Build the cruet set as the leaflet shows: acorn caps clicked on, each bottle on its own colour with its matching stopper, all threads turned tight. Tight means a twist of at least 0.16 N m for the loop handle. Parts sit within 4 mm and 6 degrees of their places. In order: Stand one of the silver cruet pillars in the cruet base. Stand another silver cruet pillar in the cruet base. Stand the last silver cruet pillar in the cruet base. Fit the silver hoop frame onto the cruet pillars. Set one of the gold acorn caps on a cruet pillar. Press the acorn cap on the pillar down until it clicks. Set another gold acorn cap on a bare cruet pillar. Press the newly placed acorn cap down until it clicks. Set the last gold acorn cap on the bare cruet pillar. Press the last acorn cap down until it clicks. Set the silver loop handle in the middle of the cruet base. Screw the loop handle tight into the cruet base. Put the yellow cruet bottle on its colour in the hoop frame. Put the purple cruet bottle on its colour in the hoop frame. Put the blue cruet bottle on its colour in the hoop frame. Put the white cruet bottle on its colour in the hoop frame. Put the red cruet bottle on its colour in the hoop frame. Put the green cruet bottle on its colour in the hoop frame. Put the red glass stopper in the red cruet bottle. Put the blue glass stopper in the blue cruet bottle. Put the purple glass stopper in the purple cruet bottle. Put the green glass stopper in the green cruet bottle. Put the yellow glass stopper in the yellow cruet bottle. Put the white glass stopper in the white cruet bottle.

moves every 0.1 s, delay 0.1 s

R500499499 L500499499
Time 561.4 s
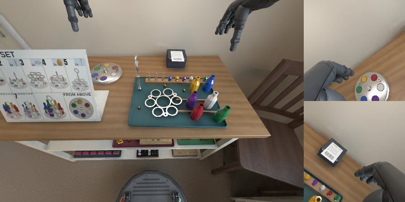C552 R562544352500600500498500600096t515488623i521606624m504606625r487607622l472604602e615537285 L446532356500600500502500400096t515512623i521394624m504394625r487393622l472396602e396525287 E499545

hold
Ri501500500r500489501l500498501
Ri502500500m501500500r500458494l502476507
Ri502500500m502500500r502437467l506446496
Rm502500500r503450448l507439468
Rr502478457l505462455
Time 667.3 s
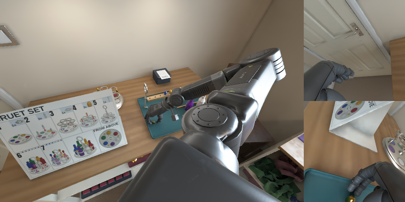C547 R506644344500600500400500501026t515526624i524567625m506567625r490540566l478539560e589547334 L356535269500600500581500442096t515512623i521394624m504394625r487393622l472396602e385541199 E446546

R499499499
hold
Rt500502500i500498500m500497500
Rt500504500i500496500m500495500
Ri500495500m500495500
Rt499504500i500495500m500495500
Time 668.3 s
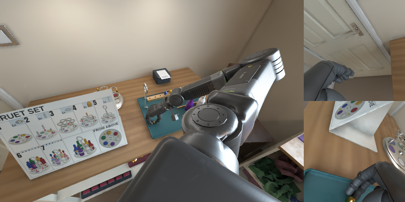C547 R506644344500600500400500501011t515533624i524558625m506558626r490540566l478539560e589547334 L356535269500600500581500442096t515512623i521394624m504394625r487393622l472396602e385541199 E446546

Rt500499500i500495500m500499499
Rt500501500i500497500m500498499
Rt501507498i499499499m500497498
Rt501512497i499498498m500495498r500500497l501500498
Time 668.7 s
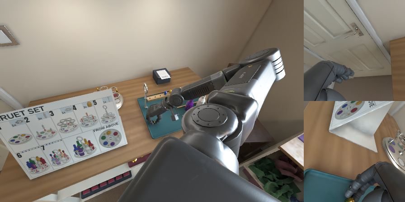C547 R506644344500600500400500501008t515532625i524554626m506556625r490540566l478539560e589547334 L356535269500600500581500442096t515512623i521394624m504394625r487393622l472396602e385541199 E446546

Rt501510497
R500497499i499496499r500500497l501501497
R499492499r500500497
R499478499l500500498
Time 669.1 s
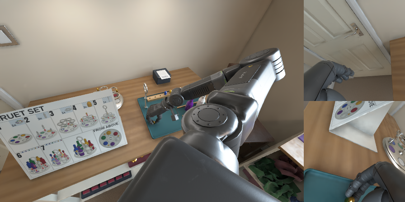C547 R506644344501600500400501501006t515534624i524556625m506556625r490540563l479539557e590547333 L356535269500600500581500442096t515512623i521394624m504394625r487393622l472396602e385541199 E446546

R497465500r500500497l500500498
R488457503499498500500e510498489
R476457506499496500500r500500497l500501498e500506501
R463467511500493500500
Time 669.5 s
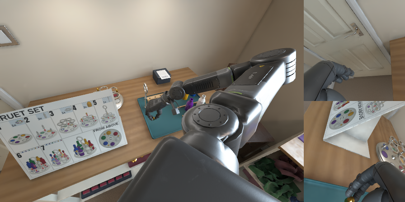C547 R503629345500600500400500499006t515534624i524555626m506556625r491540560l479540554e593546330 L356535269500600500581500442096t515512623i521394624m504394625r487393622l472396602e385541200 E446546

R453481514500490500500t500508498r499501498l500501498
R447491516500489500500
R446496516500488500500
R446499515500487501500t500510497i499496498r500501499l500501499
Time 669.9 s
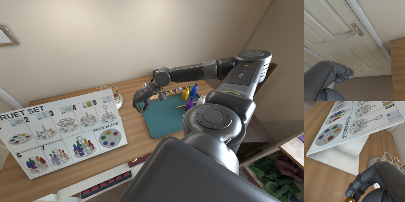C547 R483622351501600499401501485007t515534624i524555626m506556625r490541557l478541552e577552345 L356535269500600500581500442096t515512623i521394624m504394625r487393622l472396602e385541199 E446546

R447499514501486501500t500511497i499495498m499494498
R447498514501486501500r500501499l500501499
R448498515501487500500r500501499e444509520
R448499515500487500500m500494497e441507516
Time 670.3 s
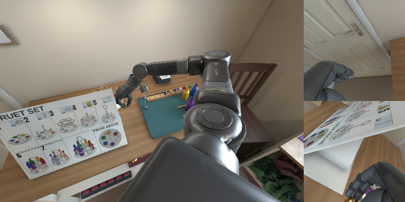C547 R461622357500600499406500465006t515535624i524555625m506556626r490542556l478542551e553558356 L356535269500600500581500442096t515512623i521394624m504394625r487393622l472396602e385541199 E446546

R447499515501488500500e440508511
R448499515501489501500e440509506
R450498514501490501500e440508501
R457501512501493500500e447507497
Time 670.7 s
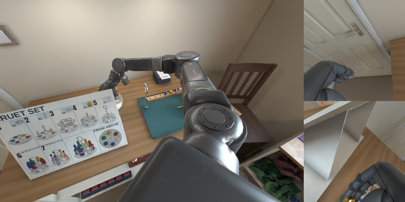C547 R438622364500600499414500449006t515535624i524555625m506556626r490543556l478542551e528562358 L356536269500600500581500442096t515512623i521394624m504394625r487393622l472396602e385541199 E446546

R467503509501497500500e459507495
R482503505e475504497
R495500502
hold
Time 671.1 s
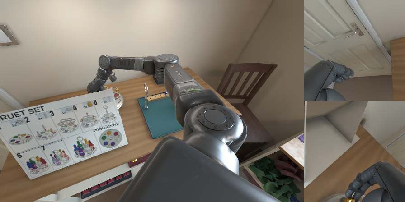C547 R427623367500600500417500445006t515535624i524555625m506556626r490543556l478542551e517563357 L356535269500600500581500442096t515512623i521394624m504394625r487393622l472396602e386541199 E446546

hold
hold
hold
hold
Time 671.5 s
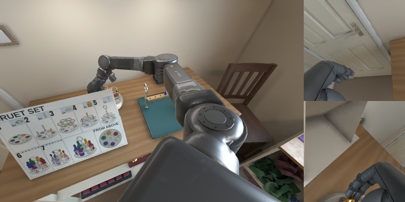C547 R427623367500600500416500445006t515535624i524555625m506556626r490543556l478542551e516563357 L356535269500600500581500442096t515512623i521394624m504394625r487393622l472396602e385541199 E446546

R501499499
hold
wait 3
R501501498
R501503497
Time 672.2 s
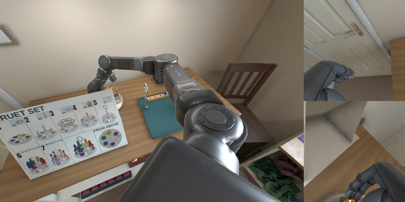C547 R427623367500600500416500445006t515535624i524555625m506556626r490543556l478542551e517563357 L356535269500600500581500442096t515512623i521394624m504394625r487393622l472396602e386541199 E446546

R500504497
R499504498
R498504499
R499504499
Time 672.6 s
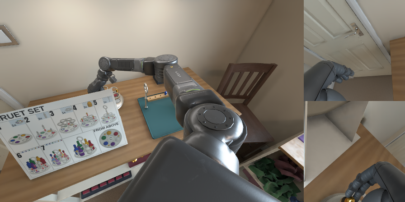C547 R427626367500600500416500445006t515535624i524555625m506556626r490543556l478542551e516564357 L356535269500600500581500442096t515512623i521394624m504394625r487393622l472396602e386541199 E446546

R500503499
R501502499
R501501499
hold
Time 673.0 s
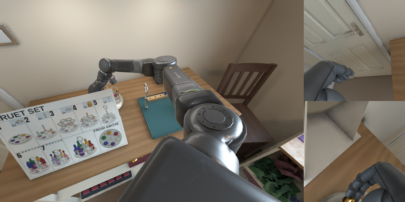C547 R426627367500600500416500445006t515534624i524555625m506556626r490543556l478542551e516565357 L356535269500600500581500442096t515512623i521394624m504394625r487393622l472396602e386541199 E446546

R501500499
hold
hold
R501500499500499500500t500507498i499497499m500497499
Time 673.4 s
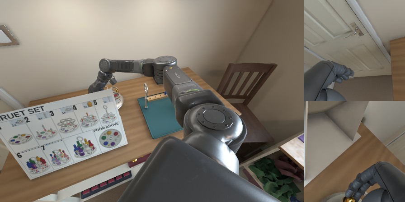C547 R426627367500600500416500445006t515534624i524555625m506556626r490543556l478542551e516565357 L356535269500600500581500442096t515512623i521394624m504394625r487393622l472396602e386541199 E446546

R501500499500497500500t500501500i500499500m500499500
Rt500499500i500501500m500501500
R500499499t500499500i500502500m500501500
R501494499500499500500t500498500i500503500m500502500
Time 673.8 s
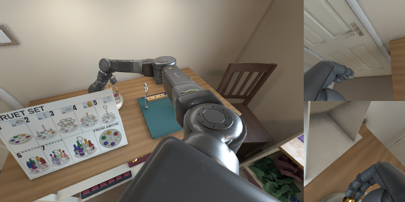C547 R426627367500600500418500443008t515533625i524556625m506557626r490543556l478542551e515565357 L356535269500600500581500442096t515512623i521394624m504394625r487393622l472396602e386541199 E446546

R501488499t500498500i500503500m500503500
R500484500500502500500t500494500i500508500m500509500r500499502l500499502
R499484500500503500500t500496500m500508500r500499504l500499503
R499490499500502500500t500498500m500505500r500497505l501498505
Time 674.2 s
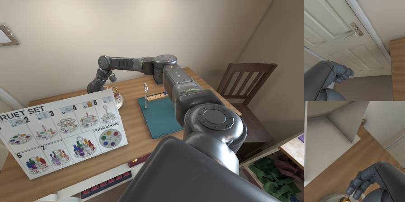C547 R426622367500600500417500444021t515528625i524563625m506564626r490542558l478541553e516563357 L356535269500600500581500442096t515512623i521394624m504394625r487393622l472396602e386541199 E446546

R500495499r500499506l501499503
Rl500500502
Rr500501503l500500502
Rt500504500i500497500m500496500r500500503l501499504
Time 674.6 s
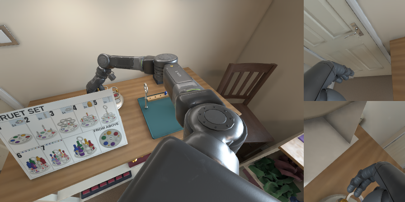C547 R426622367500600500417500445022t515528625i524565625m506566626r490541564l478540557e516563357 L356535269500600500581500442096t515512623i521394624m504394625r487393622l472396602e386541199 E446546

R500499498t500506500i500495500m500494500
R500500498t500506500i500495500m500494500
R500501498t500506500i500494500m500494500
R501502499t500505500i500494500m500494500
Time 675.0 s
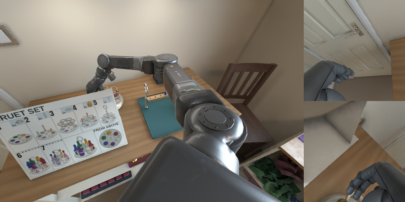C547 R426622367500600500417500445010t515534625i524559626m506559626r490540566l479539560e516563357 L356535269500600500581500442096t515512623i521394624m504394625r487393622l472396602e386541199 E446546

Rt500505500i500494500m500494500
R501501499t500505500i499494500m500494499
R500501499t500506499i499495499
R500502499t501514495i498493497m500493496r500500499l500500499
